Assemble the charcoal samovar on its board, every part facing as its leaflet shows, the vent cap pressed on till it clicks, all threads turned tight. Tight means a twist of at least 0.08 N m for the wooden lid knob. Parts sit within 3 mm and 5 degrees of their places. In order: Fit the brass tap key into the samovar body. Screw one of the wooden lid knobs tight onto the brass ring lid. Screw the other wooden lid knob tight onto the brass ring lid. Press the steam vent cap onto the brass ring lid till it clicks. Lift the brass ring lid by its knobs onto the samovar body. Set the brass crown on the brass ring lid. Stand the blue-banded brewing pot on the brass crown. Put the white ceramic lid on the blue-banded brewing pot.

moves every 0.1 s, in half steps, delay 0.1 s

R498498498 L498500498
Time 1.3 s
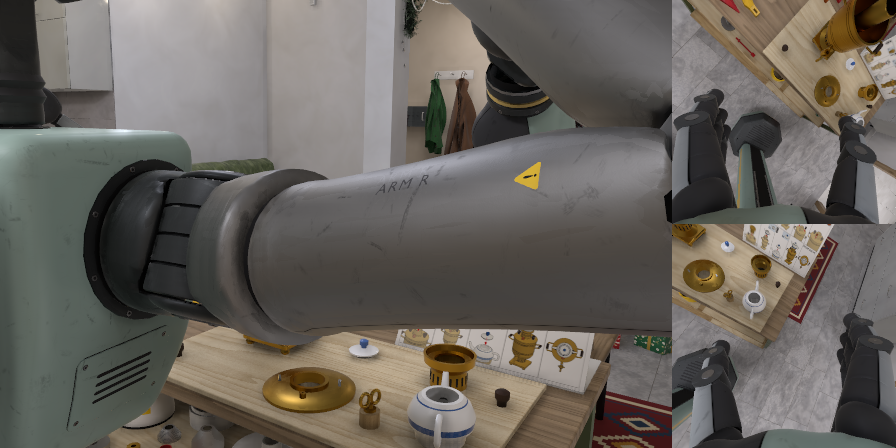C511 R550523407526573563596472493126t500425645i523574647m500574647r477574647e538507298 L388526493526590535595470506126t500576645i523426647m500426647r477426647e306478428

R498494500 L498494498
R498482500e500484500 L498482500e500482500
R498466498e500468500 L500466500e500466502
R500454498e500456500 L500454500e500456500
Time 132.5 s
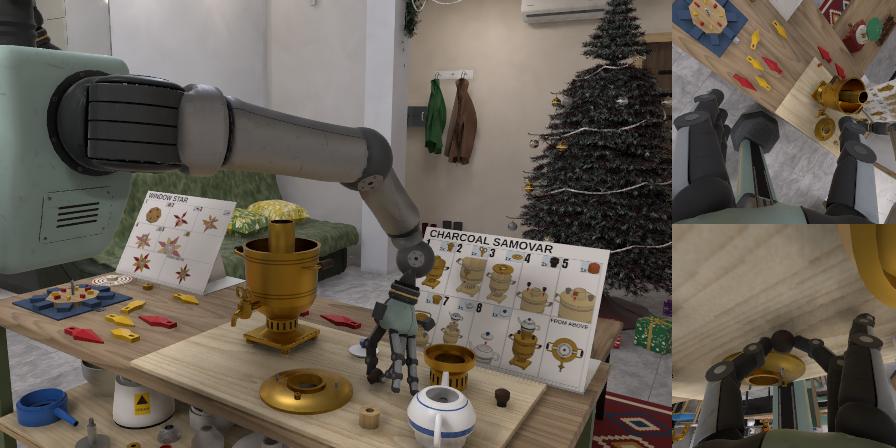C511 R522624520471594481554500416022t500478645i523584643m500517646r477580644e512516477 L361503568529590533595470498126t500576645i523426647m500426647r477426647e274456509

R496480496514498481500
R494488496518500475500r500498501
R492492495520500472500
R490496495521500470500
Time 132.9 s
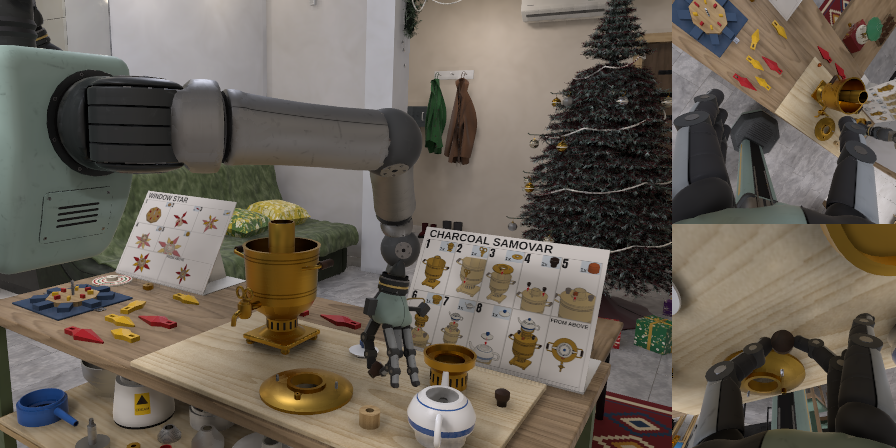C511 R522622520485599491555500416021t500478645i523584643m500517646r477578645e519511466 L361503568529590533595470498126t500576645i523426647m500426647r477426647e273456509

R490498497521500468500
R490500497521500468500
R490500495521500468500
R492500495523500468500
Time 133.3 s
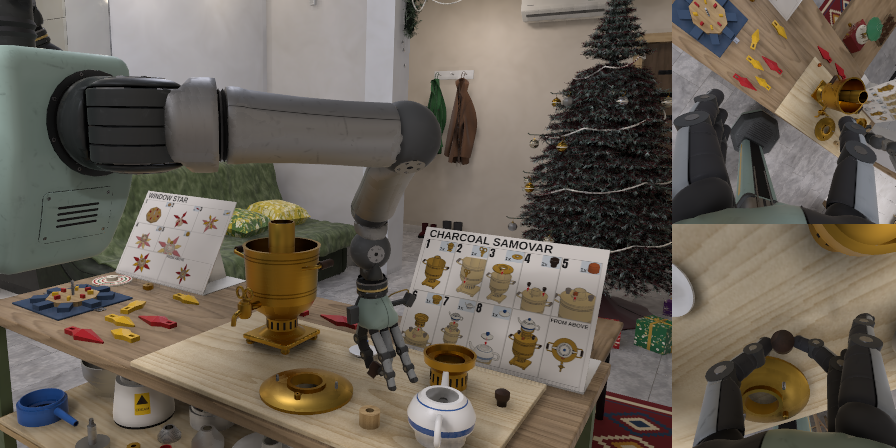C511 R520621520513599508554500416021t500478645i523584643m500517646r477578645e525509454 L361503568529590533595470498126t500576645i523426647m500426647r477426647e274456510

R492500495521498468500
R492502495521498466500
R492500497523500466500
R492500495523500468500
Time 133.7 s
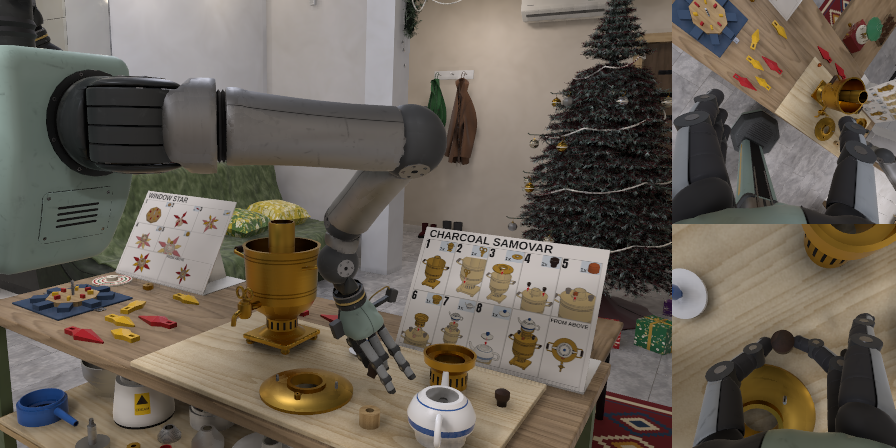C511 R519621520533592522555500416021t500478645i523584643m500517646r477578645e525510451 L361503567529590533595470498126t500576645i523426647m500426647r477426647e274456510

R492500497521500468500
R492506497521500468500e493540509
R494506498521498468500e494546501
R496506498516498473500
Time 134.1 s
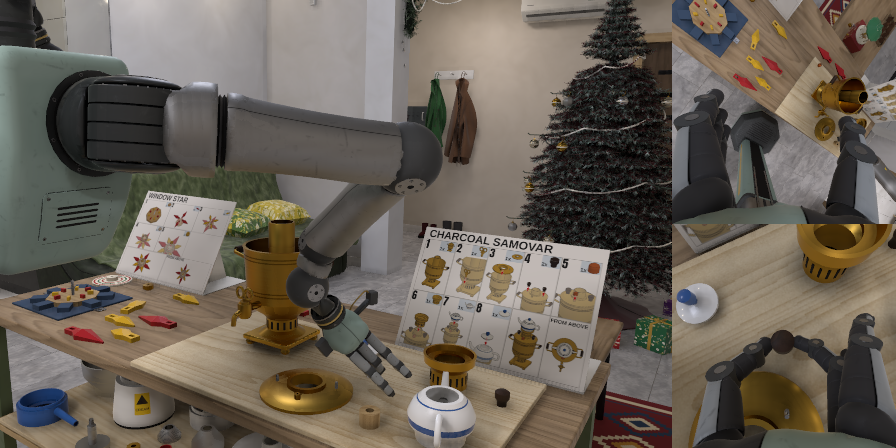C511 R518622520556575537555501416021t500478645i523584643m500517646r477578645e524518452 L360503568529590533595470498126t500576645i523426647m500426647r477426647e274456509

R498506498514500477500
R498502498511500483500
R498502496507500489500
R498500498504500494500
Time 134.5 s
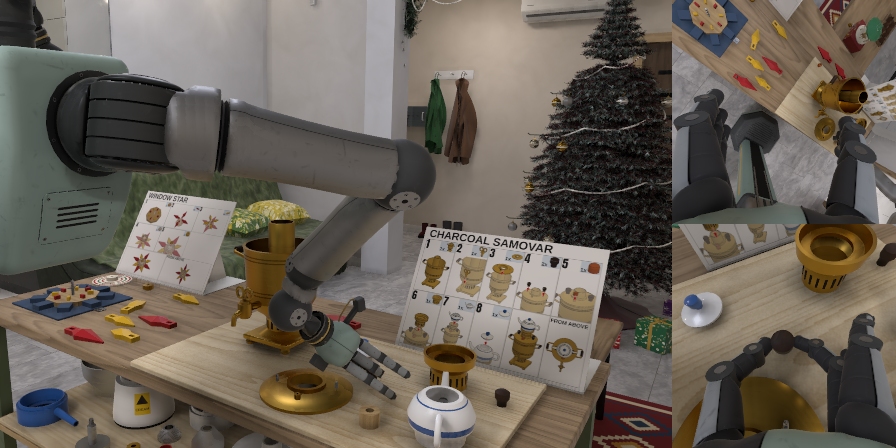C511 R518623519564564542555500416021t500478645i523584643m500517646r477578645e523522455 L361503568529590533595470498126t500576645i523426647m500426647r477426647e274456509

hold
hold
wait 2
R502498500
hold
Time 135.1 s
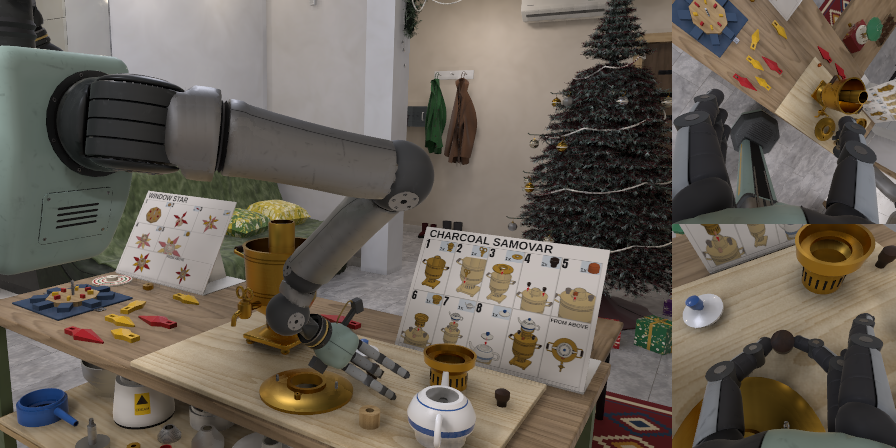C511 R518623519565563543554501416021t500478645i523584643m500517646r477578645e522522456 L361503568529590533595470498126t500576645i523426647m500426647r477426647e274456510

R500500500
hold
hold
hold
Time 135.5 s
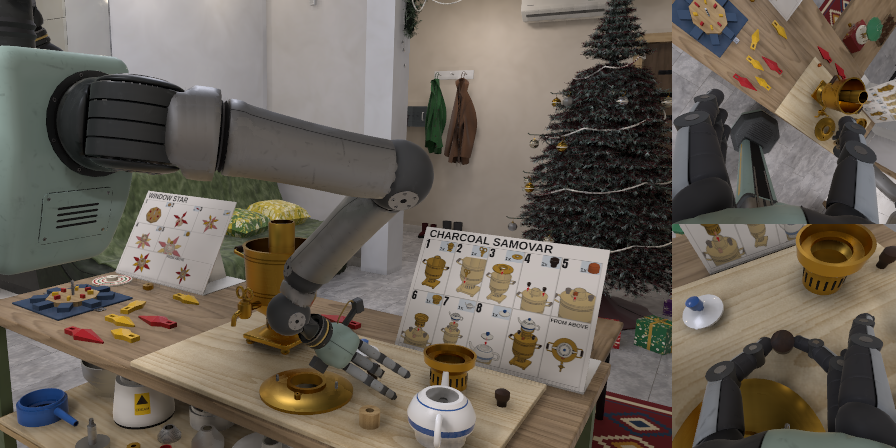C511 R518623520565563543554500416021t500478645i523584643m500517646r477578645e522522456 L361503568529590533595470498126t500576645i523426647m500426647r477426647e274456510

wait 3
R500500498
R500504498
R500508498m500487496
R500512500
R500510500
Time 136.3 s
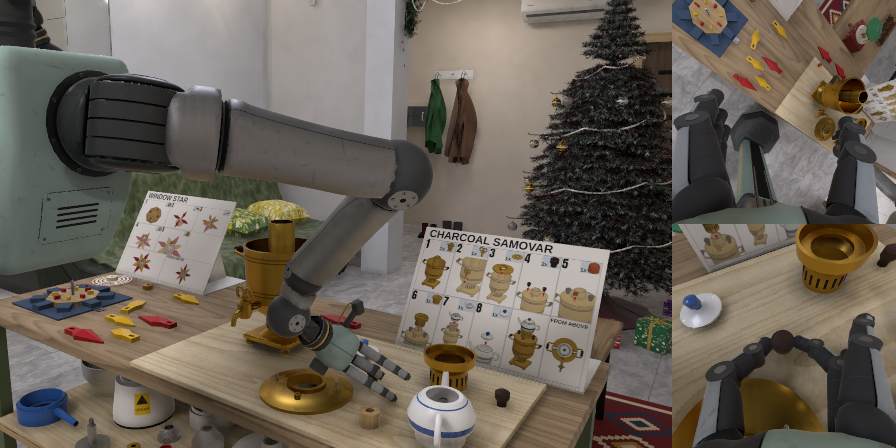C511 R518625520565563543554501416022t500478645i523584643m500518647r477578645e522522458 L361503568529590533595470498126t500576645i523426647m500426647r477426647e274456510

R498508498t500507498i500504498m500490497
Rt500502499i500501499m500496499
Rt500499500i500499500m500500499
Ri500499501m500501500
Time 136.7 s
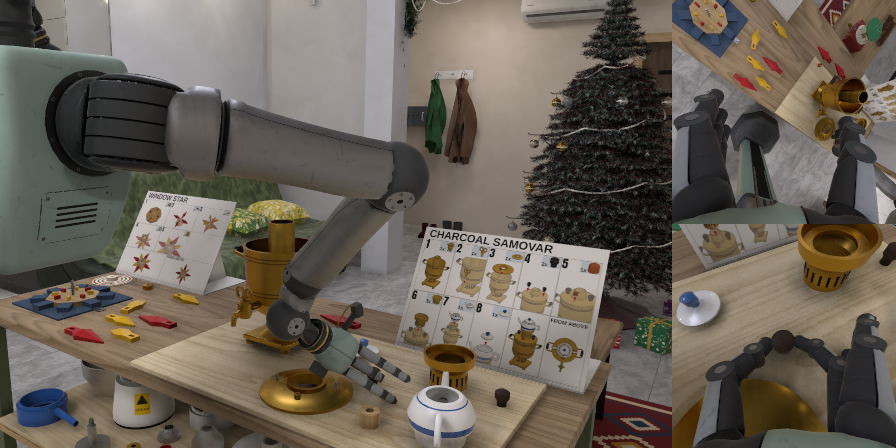C511 R518626520566562542555499416023t500478645i523585642m500518647r477579645e521523458 L360503568529590533595469498126t500576645i523426647m500426647r477426647e274456510

R500504496502500502500t500499500
Rt500499500m500501500
Rt500497500i500502499m500504500r500504498
Rt500493500i500508495m500508500r500512494
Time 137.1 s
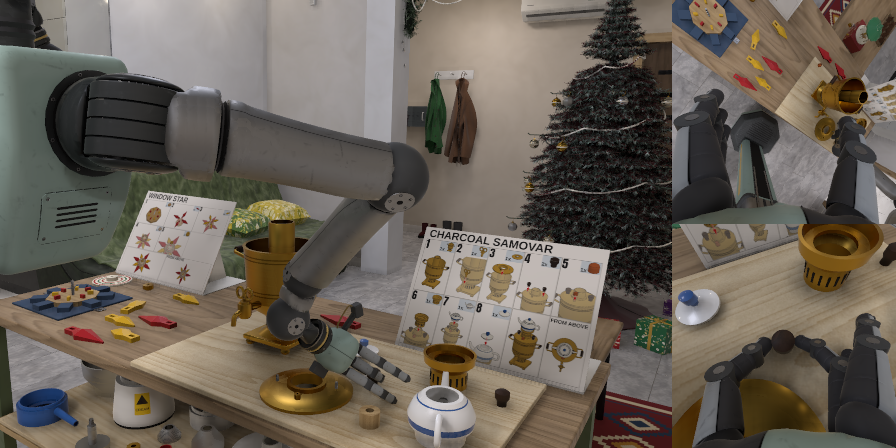C511 R518626520566563542555499416026t500476645i523585643m500520647r477578645e521523458 L360503568529590533595469498126t500576645i523426647m500426647r477426647e274456510

R500502496502500502500t500492500i500509494m500509500r500514492
R498496496500500504500t500495500i500512491r500517490
R498488498497500510500r500518486
R500478500493500515500i500504496m500501500r500513490
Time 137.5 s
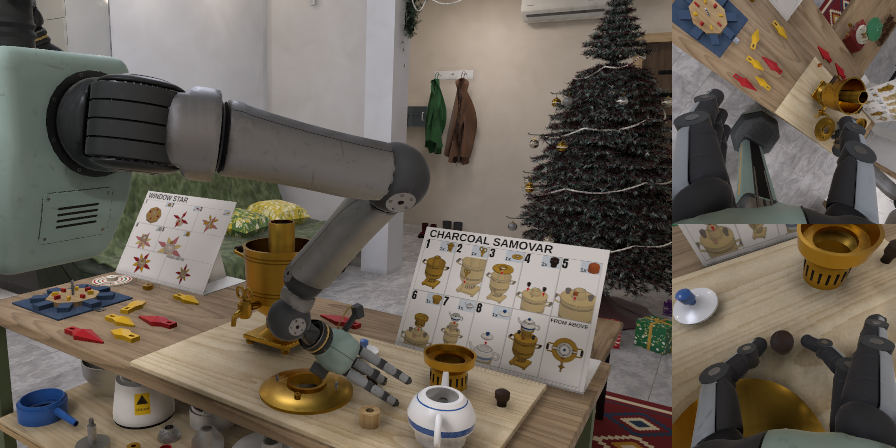C511 R518626520564565541555499416041t500470645i523595636m500529647r477594636e522522456 L361503568529590533595470498126t500576645i523426647m500426647r477426647e274456510

R500470500488500519500i500504497r500506495
R502468498486502523500i500504497
R502468498486502523500
R502476500489500517500i500504496
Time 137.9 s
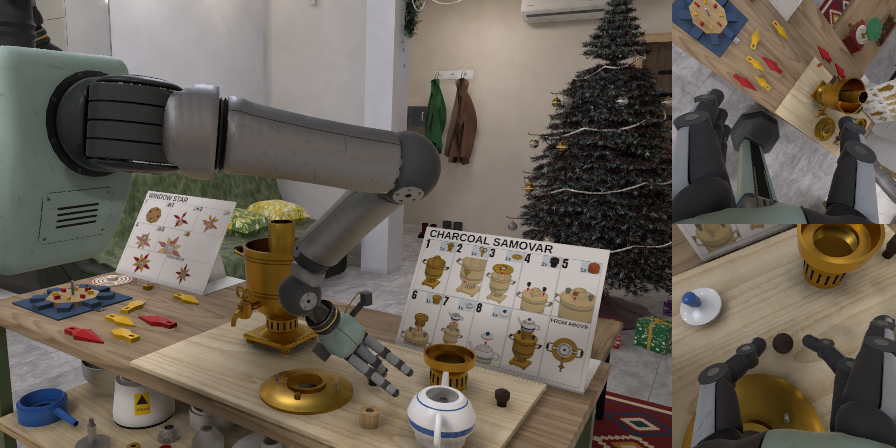C511 R518621520555575536555500416042t500470645i523597634m500529647r477603629e524518452 L360503568529590533595470498126t500576645i523426647m500426647r477426647e274456509

R502482500493500509500i500504497
hold
R500496498500500502500
hold
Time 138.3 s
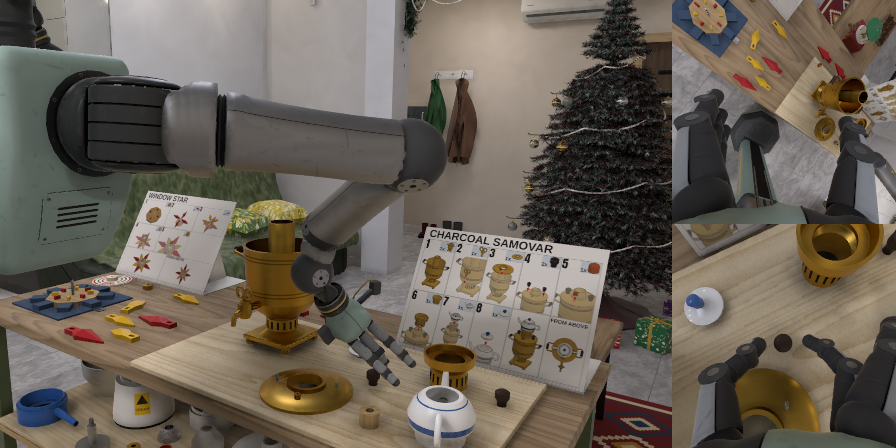C511 R519617520549582532555500416042t500470645i523602630m500529647r477603629e525515450 L361503568529590533595470498126t500576645i523426647m500426647r477426647e274456510

hold
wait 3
Rt500497500i500499501m500502500r500498501
Rt500487503i500492506m500513502r500492506
Rt500475504i500482513m500526503r500483512
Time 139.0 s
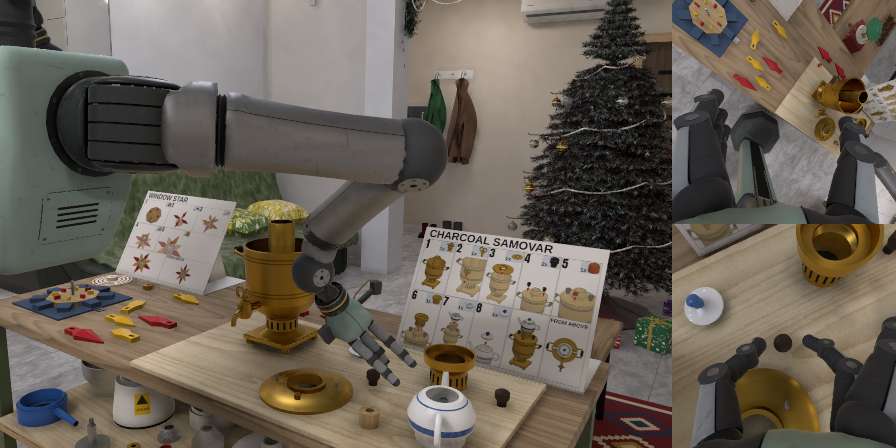C511 R519617520548582532555500416043t500469645i523602629m500530647r477602630e525514449 L361503568529590533595470498126t500576645i523426647m500426647r477426647e274456510

Rt500463501i500477515m500538500r500477514
Rt500466498i500479512m500529498r500479512
Rt500478496m500520496
Rt500486496
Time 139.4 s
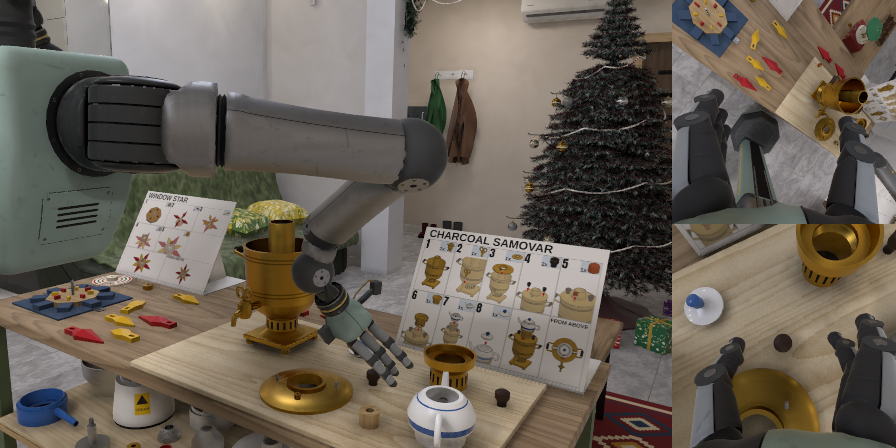C511 R519617520548582532555500416117t500433648i523578645m500567649r477578645e525514449 L361503568529590533595470498126t500576645i523426647m500426647r477426647e274456510

hold
Rt500496498i500499500
R500498498498496504500t500503499i500496500m500497500r500496500
R500494498493490507500t500507500i500493500m500493500r500492500
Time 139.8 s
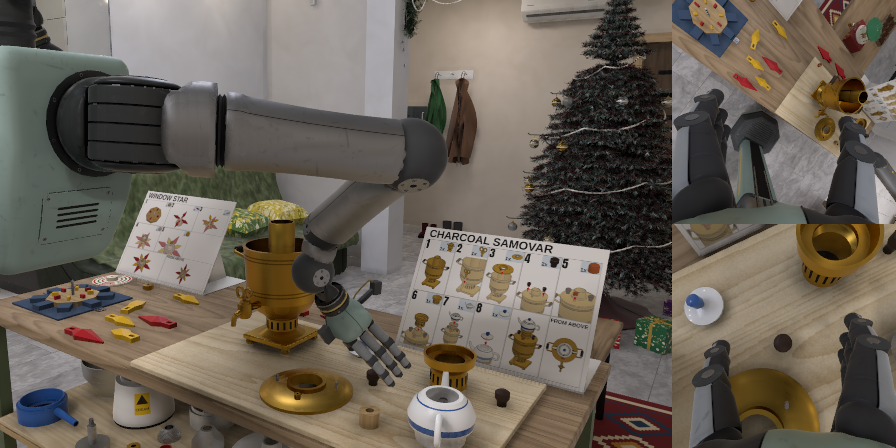C511 R519617520548582532555500417126t500425645i523574647m500573647r477574647e526514449 L361503568529590533595470498126t500576645i523426647m500426647r477426647e274456510

R502490498485478515500t500509500i500491500m500490500r500490500
R502488500476464524500t500510500i500490500m500490500r500490500
R506484502471458530500t500509500i500490500m500490500r500490500
R506482502469454530500t500508500i500490500m500489500r500490500
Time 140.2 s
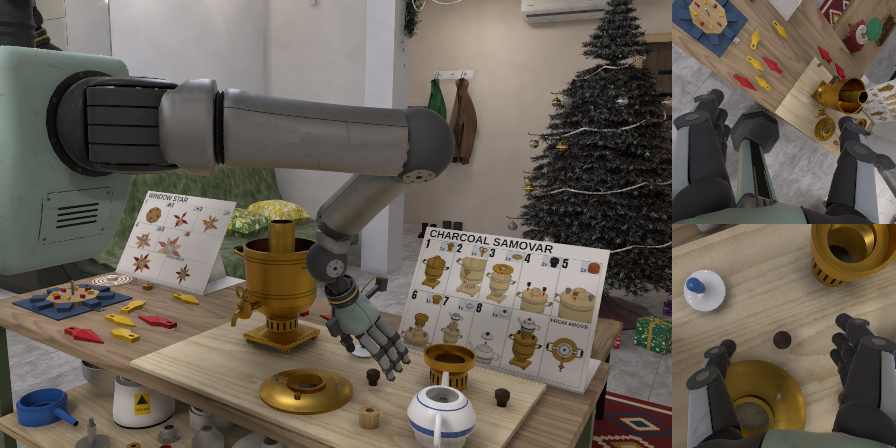C511 R519616520534590529568498427111t500434645i523564647m500563647r477563647e527510444 L361503568529590533595470498126t500576645i523426647m500426647r477426647e274456510

R504484502472460526500t500506499i500490499m500489499r500489499
R500488502478472518500t500506499i500490499m500489499r500489499
R500492502487484509500t500507500i500490500m500489500r500489500
R498496498496492504500t500508500i500490500m500489500r500489500
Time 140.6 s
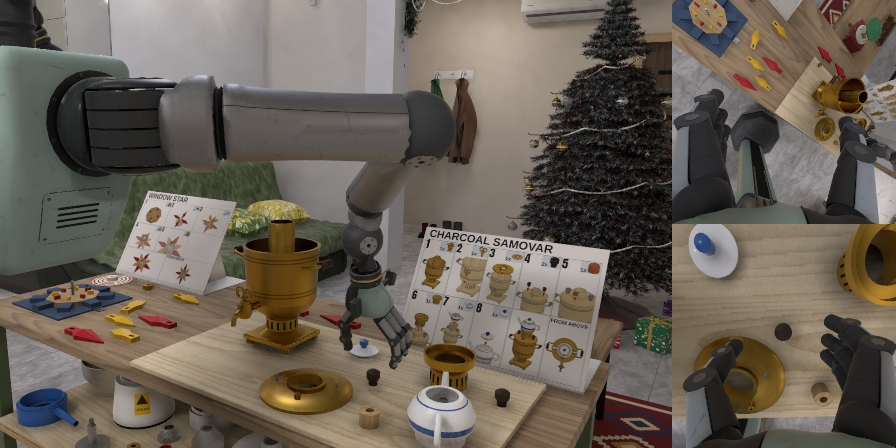C511 R519613521510598517586500449090t500442645i523551647m500550646r477551646e527505446 L361503568529590533595470498126t500576645i523426647m500426647r477426647e274456510

Rt500509500i500489500m500489500r500489500
Rt500509500i500488500m500489500r500488500
Rt500510500i500488500m500488500r500488500
Rt500510500i500489500m500494500r500490500
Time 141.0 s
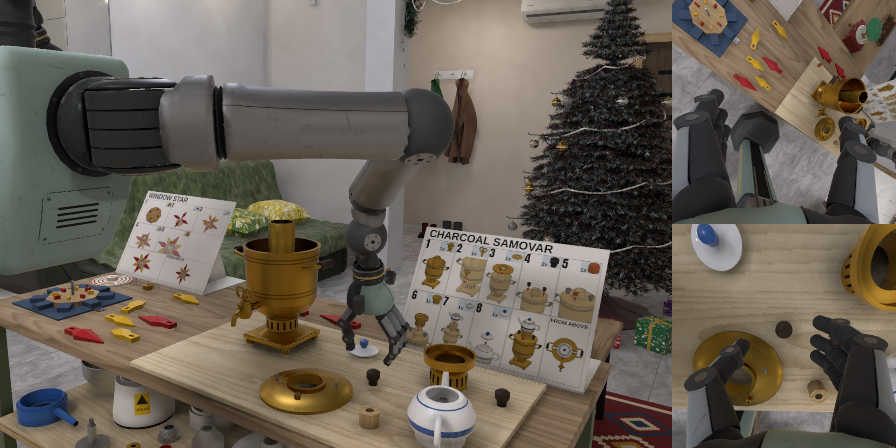C511 R519613521508599515588500453069t500451645i523539647m500537646r477538646e527505447 L361503567529590533595470498126t500576645i523426647m500426647r477426647e274456509

Rt500510500i500495500m500495500r500495500
Rt500510500i500495500m500496500r500497500
Rt500511500r500498500
R500498498t500501500i500498500m500499500
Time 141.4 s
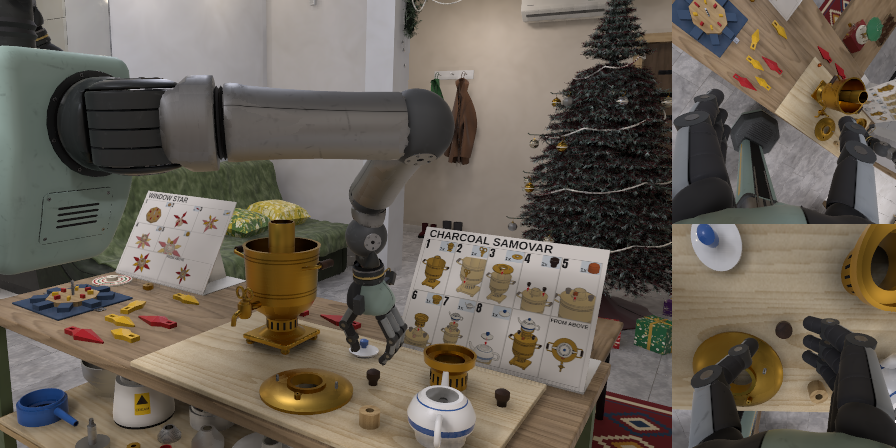C511 R519613521508598515588500452048t500463645i523529647m500529646r477529646e527505447 L361503568529590533595470498126t500576645i523426647m500426647r477426647e274456509

Rt500504499i500497500m500497500r500496500
Rt500503500i500499500m500499500r500499500
R500502500t500501500m500500501
R500506500t500505500i500499500m500499500r500499500
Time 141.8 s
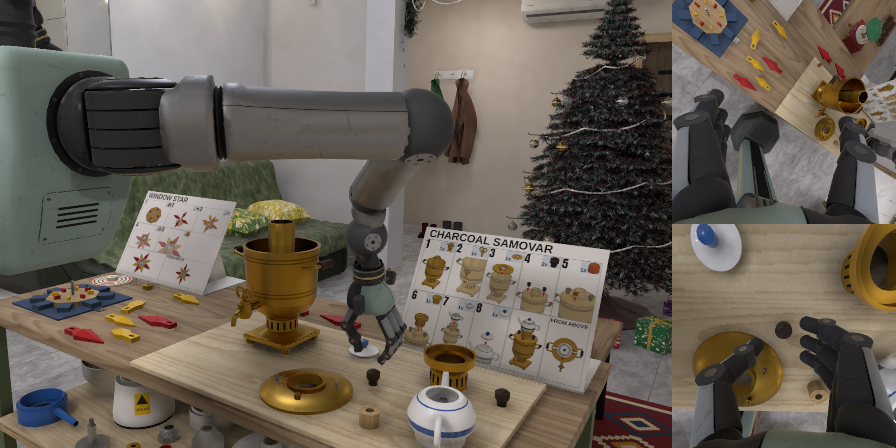C511 R519613521508598515588500452042t500467645i523527647m500527646r477526646e527505447 L361503568529590533595470498126t500576645i523426647m500426647r477426647e274456509

R498514498t500501500i500501500m500501500r500501500
R498522498t500501500m500500499
R500528498t500502500m500501500
R500532498500502498500
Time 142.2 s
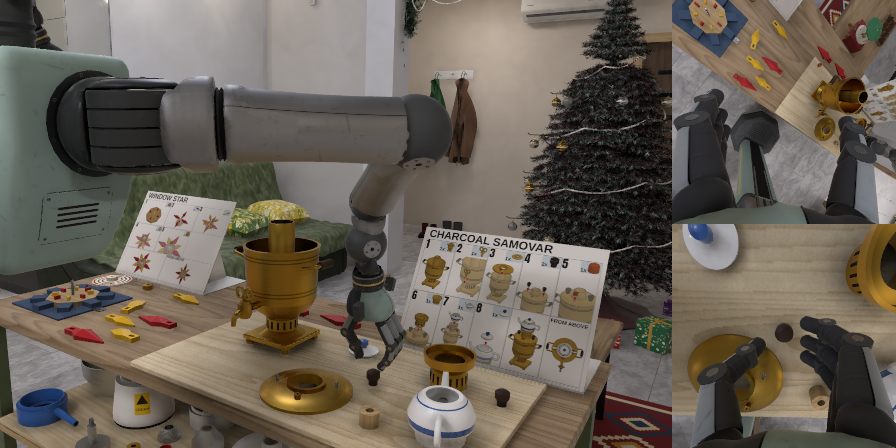C511 R519618521508599515588500452040t500469645i523527647m500527646r477527646e526508448 L361503568529590533595470498126t500576645i523426647m500426647r477426647e274456509

R500532498
R500526500
R498518500
R500512498
